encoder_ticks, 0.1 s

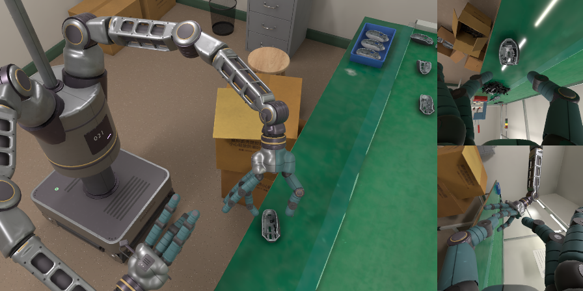R joints 47 74 38 52 31 87 -111, 817 -264 207, 15 99 5, 14 -7 99, 61, tips 0 -46 232, 37 161 210, 0 44 235, -37 164 206. L joints 12 77 45 44 138 -53 40, 1014 -33 109, 28 -48 -83, 90 44 4, 93, tips 0 61 232, 37 -163 207, 0 -60 235, -37 -164 206. Torso joints 25. Camera 1191 -706 1254, -33 56 -76, 87 48 -2
2587,2895,2478,2642,2406,3043,785,61,0,-46,232,37,161,210,0,44,235,-37,164,206,2181,2923,2565,2554,3613,1449,2508,93,0,61,232,37,-163,207,0,-60,235,-37,-164,206,25

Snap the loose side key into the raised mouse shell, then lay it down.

2587,2895,2478,2643,2406,3041,785,62,0,-46,232,37,165,206,0,44,234,-37,164,207,2189,2887,2578,2571,3621,1416,2512,92,0,61,232,37,-164,207,0,-59,235,-37,-164,206,24
